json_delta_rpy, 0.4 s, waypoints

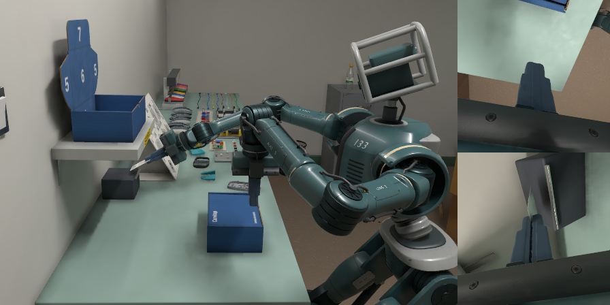R 739 -281 129, 88 0 -47, -47 1 -88, 0. L 421 193 184, 0 0 -100, -100 0 0, 0. Base. Camera 534 1202 627, -5 -95 -30, -100 4 2

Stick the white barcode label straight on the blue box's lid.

{"right": {"position": {"x": -27.1, "y": 16.7, "z": 4.1}, "rotation": {"roll": -0.2, "pitch": 1.5, "yaw": 0.0}}, "left": {"position": {"x": 4.9, "y": -9.9, "z": -1.7}}, "base": {"forward": 0.2, "left": 0.0, "turn_left": 0.0}}
